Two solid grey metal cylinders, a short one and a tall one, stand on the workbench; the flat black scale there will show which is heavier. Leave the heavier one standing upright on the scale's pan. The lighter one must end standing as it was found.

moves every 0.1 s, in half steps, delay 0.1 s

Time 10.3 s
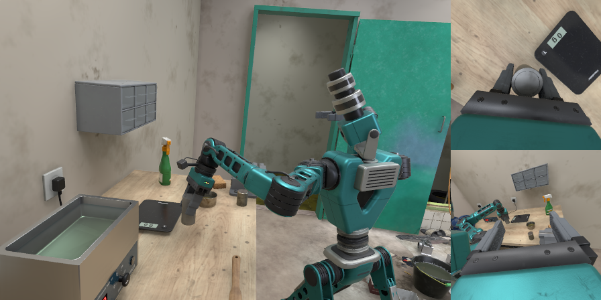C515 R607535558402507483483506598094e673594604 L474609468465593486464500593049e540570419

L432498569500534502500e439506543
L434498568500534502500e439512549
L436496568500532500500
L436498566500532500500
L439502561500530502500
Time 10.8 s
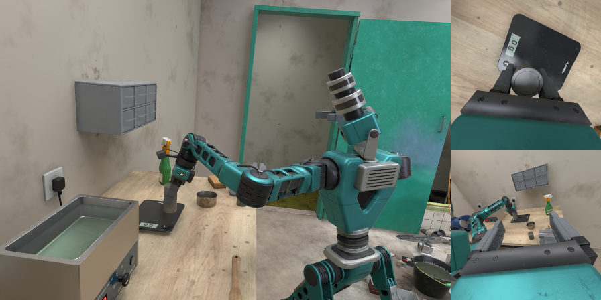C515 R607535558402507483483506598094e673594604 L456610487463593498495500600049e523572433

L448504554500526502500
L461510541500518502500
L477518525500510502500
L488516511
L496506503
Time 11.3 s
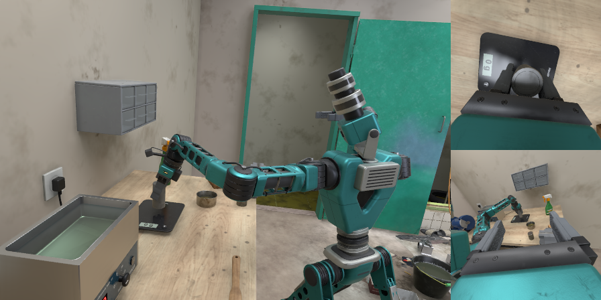C515 R607535558402507483483506598094e673594604 L447613497463593503510500599049e517573441

hold
hold
hold
hold
L500508500
L500516500
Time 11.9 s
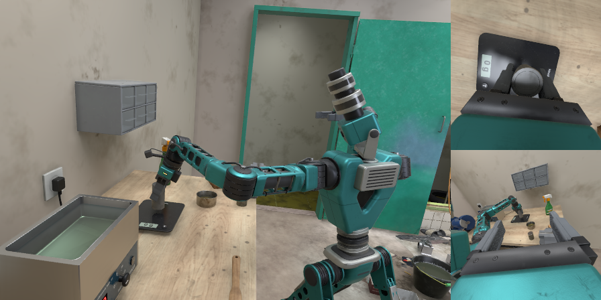C515 R607535558402507483483506598094e673594604 L446615497462593504510500599049e517573441

L502518498
L502512500
L502506500
L500504500500500500514
L500504500
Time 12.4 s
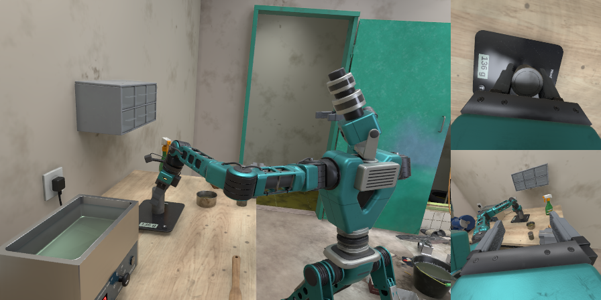C515 R607535558402507483483506598094e673594604 L446618497462593504510500599049e517573441

hold
hold
hold
hold
hold
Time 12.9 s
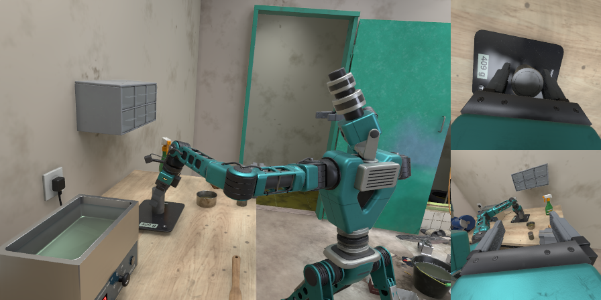C515 R607535558402507483483506598094e673594604 L446619497462593503510500599063e517573441

hold
L500500500500500500460
L500500500500500500460
L500500500500500500460
L500500500500500500460
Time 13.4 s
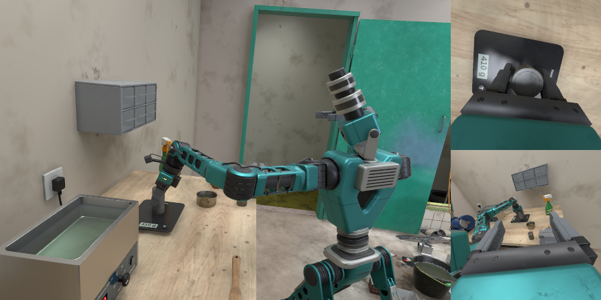C515 R607535558402507483483506598094e673594604 L446619497462593503510500599053e517573441

L500500500500500500460
L500500500500500500490
L502490500500500500490
L504474497500500500490
L515458485502494502500
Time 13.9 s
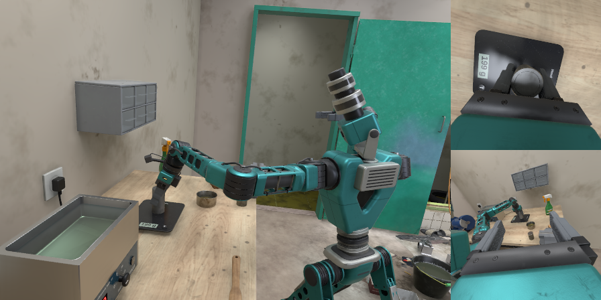C515 R607535558402507483483506598094e673594604 L447618497463593503510501599049e517573441

L536454464500484502500e524500467
L550464447500476500500
L561482437500470498500
L566494433500466500500
L568498431500466500500
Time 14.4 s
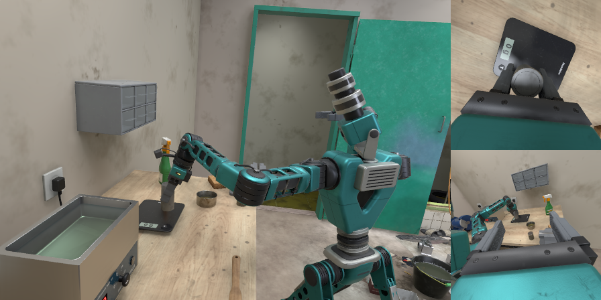C515 R607535558402507483483506598094e673594604 L460610482462592495486500599049e527571429

L568498431500466498500e556498452
L568498431500466498500
L566498432500466500500
L568498431500466500500
L568500433500466498500e566500464
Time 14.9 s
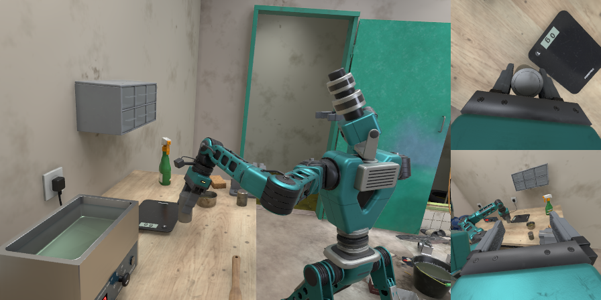C515 R607535558402507483483506598094e673594604 L479610463466592483455500590049e544570416

L568504435500468498500e565504470
L561512441500470500500e564506475
L549524451500474500500
L532532467500482498500
L515534485500490498500
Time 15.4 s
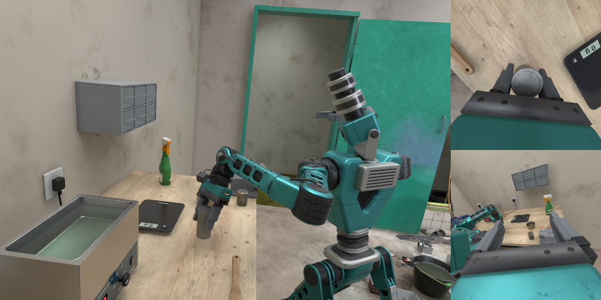C515 R607535558402507483483506598094e673594604 L494615448472593475434500575049e560571410

L505524497
L500508500
hold
L500498502
hold
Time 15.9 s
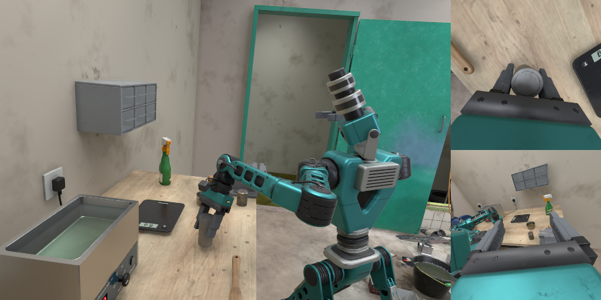C515 R607535558402507483483506598094e673594604 L494619448472593475433500574049e561572410

L500502500
L500512500
L502518500
L502516500
L500510500
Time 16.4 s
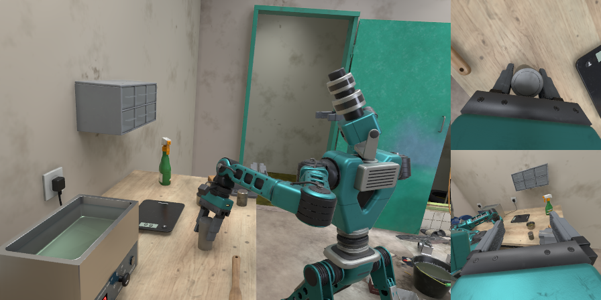C515 R607535558402507483483506598094e673594604 L494622448472593474433500574049e561572410

L500504500
L500502502500500500524
hold
hold
L500502500
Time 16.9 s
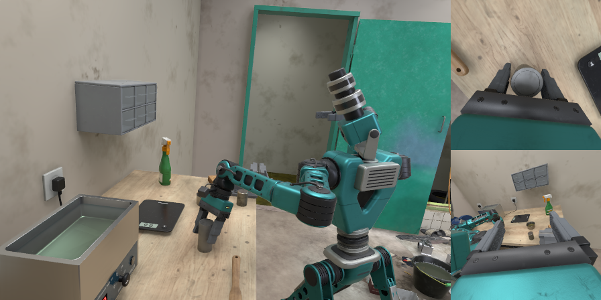C515 R607535558402507483483506598094e673594604 L494623448472593474433500574064e561572410

hold
hold
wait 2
L507476507500500500506e500502500
L515452513500502500500e500500500
L520434518500510502500
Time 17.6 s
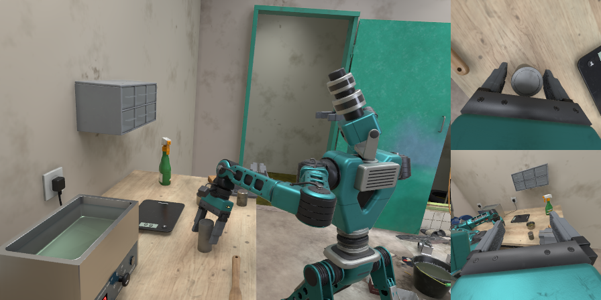C515 R607535558402507483483506598094e673594604 L495620449472593475433500574079e561572410

L521426524500520500500
L518436529500528500500
L511452534500534500500
L506466540500538500500e485506505
L502476549500538500500
